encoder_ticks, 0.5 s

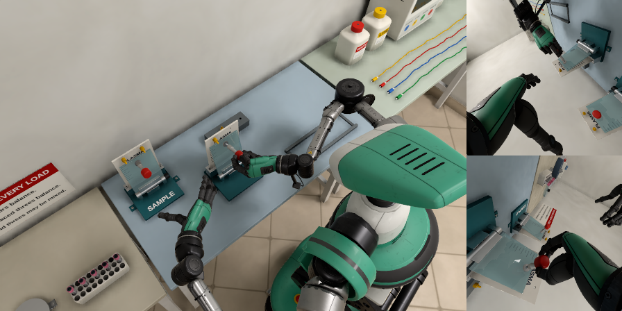R joints 94 28 -91 131 5 -76 6, 487 64 196, 95 -17 -26, 18 98 1, 22, tips 15 28 124, 24 65 125, 6 65 125, -10 42 56, -22 42 51. L joints 100 109 -72 121 154 -44 -136, 468 327 327, 95 -18 -25, 19 98 1, 96, tips 15 27 114, 21 -121 115, 4 -122 115, -13 -122 112, -28 -117 92. Torso joints 198. Base. Camera 79 531 1201, 36 -38 -85, -76 -65 -3
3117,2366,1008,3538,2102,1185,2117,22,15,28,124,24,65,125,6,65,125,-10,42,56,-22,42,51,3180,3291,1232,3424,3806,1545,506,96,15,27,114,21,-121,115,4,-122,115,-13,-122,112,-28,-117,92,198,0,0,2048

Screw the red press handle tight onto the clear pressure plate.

3113,2377,1008,3524,2099,1209,2115,7,17,47,119,22,55,122,6,55,121,-11,42,56,-21,42,51,3180,3290,1232,3423,3805,1545,507,96,15,28,113,21,-121,115,4,-122,115,-13,-123,112,-29,-118,92,198,0,0,2048
